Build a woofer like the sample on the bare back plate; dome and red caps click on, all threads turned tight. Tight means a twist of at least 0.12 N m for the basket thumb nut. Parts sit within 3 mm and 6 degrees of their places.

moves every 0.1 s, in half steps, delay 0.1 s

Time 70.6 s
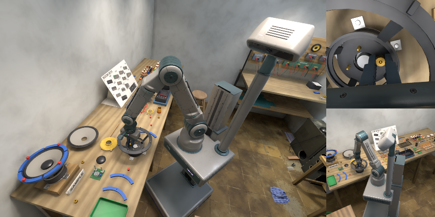C539 R469702402500600500417500555014e515569391

R500500500500610500500
R500500502500610500500
R500500502500610500500
R500502502500610500500
R500502502500610500500e496514454
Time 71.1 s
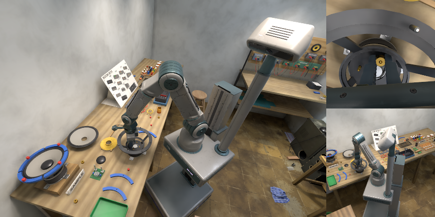C539 R469702402500600500497500600014e515571383

R500502502500610500500
R500502502500610500500
R500502502500610500500
R500502504500610500500
R500502504500610500500
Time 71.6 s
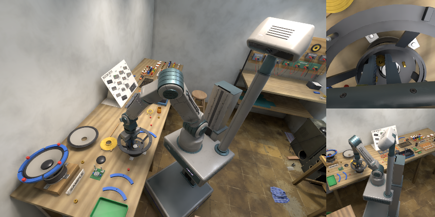C539 R469702402500600500580501560014e514574372

R500502504500610498500
R500502504502610498500e496530446
R500502504502610500500
R500502504502602500500
R502502504502594500500
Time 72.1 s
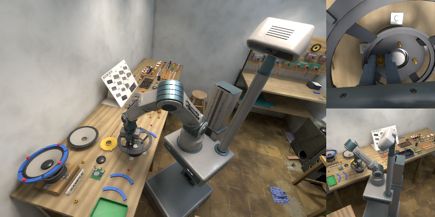C539 R469702402500600499595500469014e514581360

R502502504502588500500
R502502504502588500500e495532459
R502502504502588500500
R502502504502588500500
R502502504500586500500
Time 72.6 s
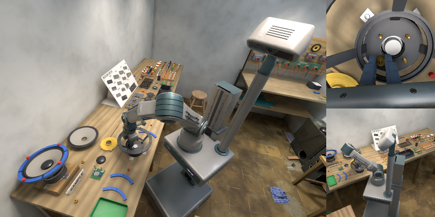C539 R469702402500600500546500411014e513587351

R502502504500586500500e497534466
R502502504500588500500
R502502504502588498500
R502502504502588498500
R502502504502582498500
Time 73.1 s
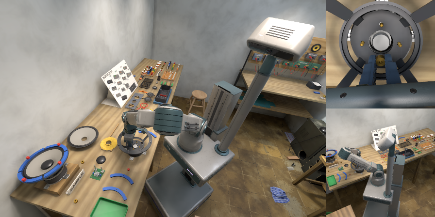C539 R469702402500600500472499404014e513595343

R502502504500554500500
hold
hold
hold
R500500500
hold
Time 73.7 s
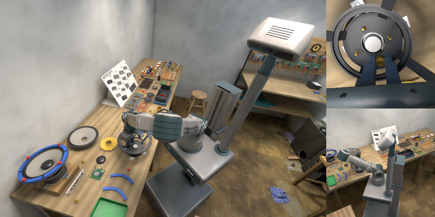C539 R469702402499600499444499417014e513597342

hold
hold
R500500502500500500510
R502502504500500500505
hold
hold
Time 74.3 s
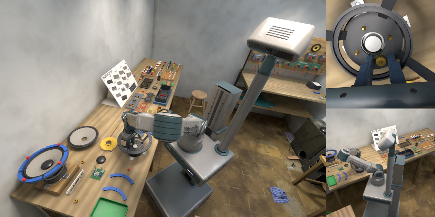C539 R469702402499600500444499417019e513597342

R502494500
R502478500
R502468500500484498500
R500474502502440498500
R498488502500402500500
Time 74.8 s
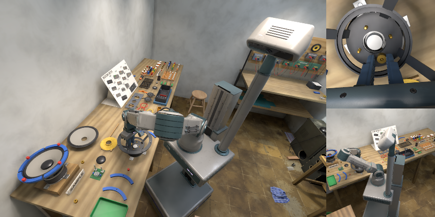C539 R469698402500600500451500413019e515593343

R498498500500384500500e507458539
R500498500500382500500
R500500500500382500500
R500500500500382500500
R500500502500382500500
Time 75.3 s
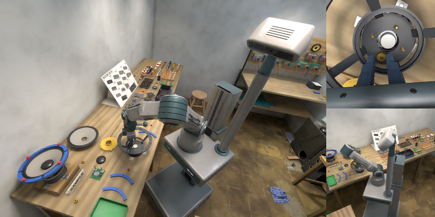C539 R469697403500600500546500411019e517582355

R498498498500382500500e504466548
R498498500500382500500
R498500500500380498500
R500500500500380498500
R500500500500382500500
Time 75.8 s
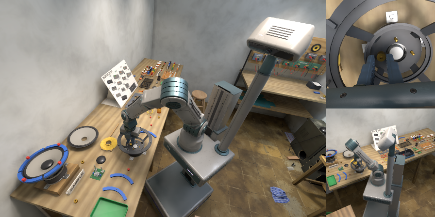C539 R469697403500600500600500495019e517574368

R500500500500382500500
R500500500500382500500
R500498498500382500500e503486540
R500506498500400500500
R500524500500442498500
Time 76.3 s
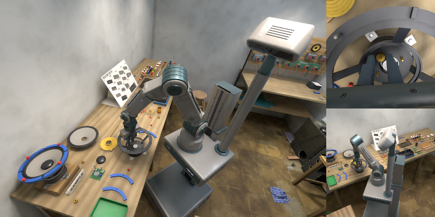C539 R469697402499600500557500582019e518570379

R500534500500480498500
R500524500
hold
hold
hold
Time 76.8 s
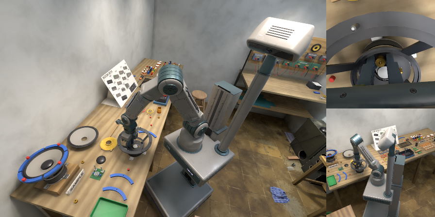C539 R469702402500600500543500590019e514572380

R500500500500500500481
hold
hold
hold
R500500502500502500500
R500500502500526500500
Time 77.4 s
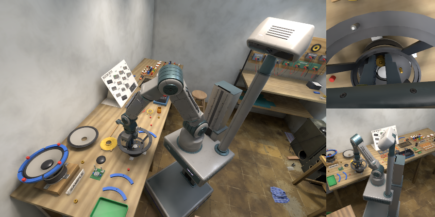C539 R469702402500600500543500590014e514572380

R500500502500558500500
R500500502500580500500
R500502502500584500500
R500502502500570500500
R500500500500480500500
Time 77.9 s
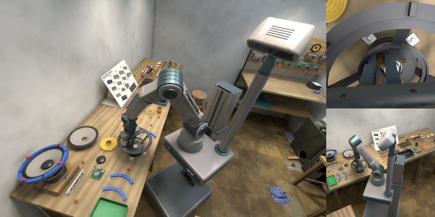C539 R469702402500600500585500553014e514574374

hold
R500500500500470500500
hold
hold
R500500500500500500510
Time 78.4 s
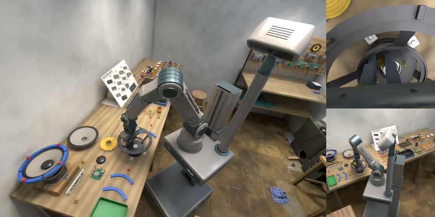C539 R469702402500600500573500568014e514573376

R500500500500500500505
hold
hold
R500498500
R500496500
R500494500
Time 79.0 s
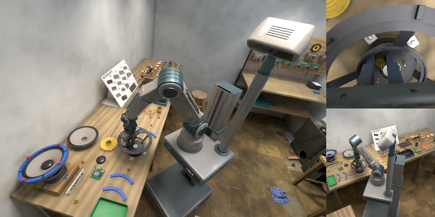C539 R469702402500600500573500568019e514573376

R500490500
R500488500
R500488500
R500488500
hold
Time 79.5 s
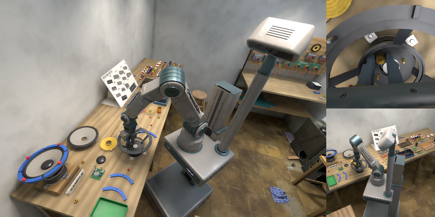C539 R469700402500600500573500568019e516571377

hold
hold
R498468500
R494436500500498500500
R479410492500488504500
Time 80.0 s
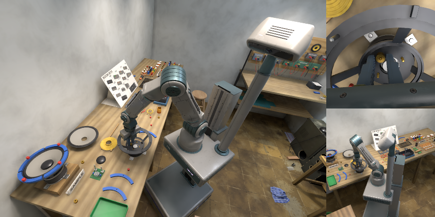C539 R468695402500600500573500568019e521569377

R459410485500472506511
R428424472499446512500
R405446464501424518500
R391462459500416520500
R387468457498414522500e461514507
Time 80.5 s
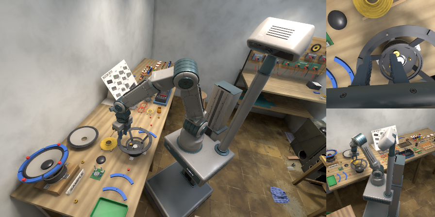C539 R453677396491600498539506592030e525565382

R389470457498416522500
R391470457498416522500
R391470455498416520500
R389470455498414520500
R391478455498412522500
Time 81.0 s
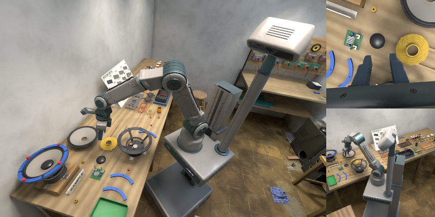C539 R425669386480597485466507594030e512571385

R399490458496414522500
R421528465497434518500
R444568475497460512500
R471600486500482506500
R490612495e454546496
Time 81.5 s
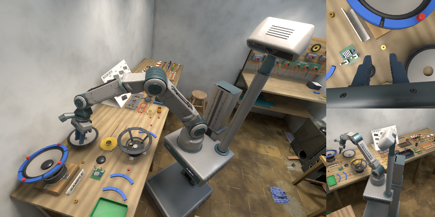C539 R405675377479593472421500561030e495583390

R502616500e460544495
R502610502
R502590502
R502568502
R502538498
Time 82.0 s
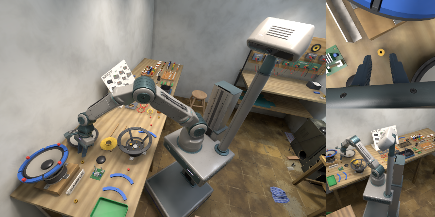C539 R404701377479593472420500560030e486594390

hold
hold
R500498502
hold
R496512498
